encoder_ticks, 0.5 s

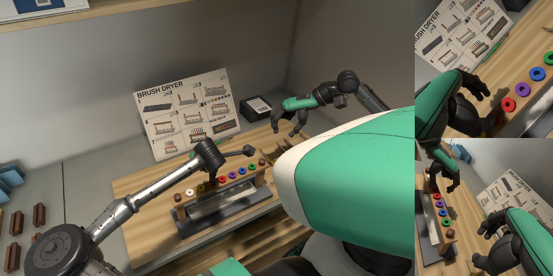R joints 31 60 -2 121 92 -79 -4, 438 -217 250, 0 24 -97, 72 68 17, 32, tips 15 23 124, 24 70 125, 6 70 125, -10 40 66, -21 39 60. L joints 91 44 -84 124 55 -78 66, 453 43 167, 0 0 -100, -96 28 0, 32, tips 14 -24 124, 24 -71 126, 6 -71 126, -10 -40 66, -22 -39 60. Torso joints 258. Base. Camera -1 247 763, 68 -30 -66, -44 -89 -5
2404,2729,2025,3420,3094,1147,2007,32,15,23,124,24,70,125,6,70,125,-10,40,66,-21,39,60,3089,2548,1089,3461,2672,1159,2803,32,14,-24,124,24,-71,126,6,-71,126,-10,-40,66,-22,-39,60,258,0,0,2048

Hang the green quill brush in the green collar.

2562,2605,1784,3323,2841,1185,2127,22,15,25,124,24,65,125,6,66,125,-10,40,67,-20,39,60,3104,2750,1166,3517,2831,1291,2571,33,15,-23,125,24,-71,126,6,-71,126,-10,-40,66,-21,-39,60,259,0,0,2048
